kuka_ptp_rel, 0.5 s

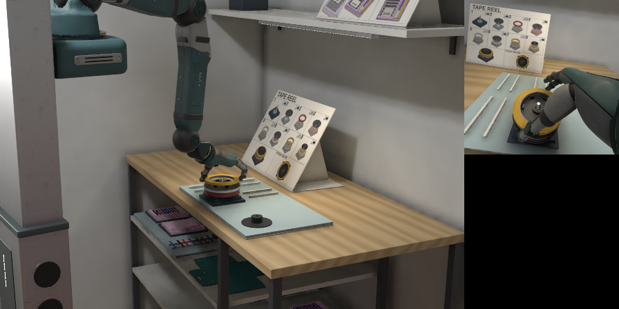R joints -12 91 97 -61 46, 544 140 85, 28 50 -82, 92 -39 8, 96, tips 16 -17 121, 21 114 120, 3 98 125. Torso joints 937. Camera -561 -1610 675, 53 81 -24, 84 -54 0

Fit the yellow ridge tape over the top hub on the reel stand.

PTP_REL {A1 0.03, A2 1.17, A3 -1.53, A4 0.01, A5 0.26}
GRIP(93.2)
